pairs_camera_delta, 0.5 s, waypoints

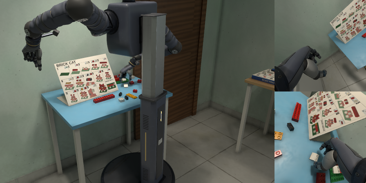R -95 -83 1928, 1 92 39, -99 7 -15, 32, tips 15 14 124, 15 79 126, 6 44 74, -10 40 66, -21 39 59. L -496 -126 1208, 1 92 39, 58 31 -75, 31, tips 15 -15 124, 15 -78 125, 6 -43 74, -10 -40 66, -21 -40 59. Base. Camera 722, -1 -92 -39

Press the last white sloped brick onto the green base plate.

R: position x=+3 y=+14 z=+6 rotation rx=-0.1 ry=+0.5 rz=+0.3 grip=-8 thumb thumb_x=+0 thumb_y=+5 thumb_z=+0 index index_x=+0 index_y=-5 index_z=+0 middle middle_x=+0 middle_y=+0 middle_z=+0 ring ring_x=+0 ring_y=+0 ring_z=+0 little little_x=+0 little_y=+0 little_z=+0 | L: position x=+0 y=+0 z=+0 grip=+1 thumb thumb_x=+0 thumb_y=+0 thumb_z=+0 index index_x=+0 index_y=+0 index_z=+0 middle middle_x=+0 middle_y=+0 middle_z=+0 ring ring_x=+0 ring_y=+0 ring_z=+0 little little_x=+0 little_y=+0 little_z=+0 | base forward=+0 left=+0 turn_left=+0.0
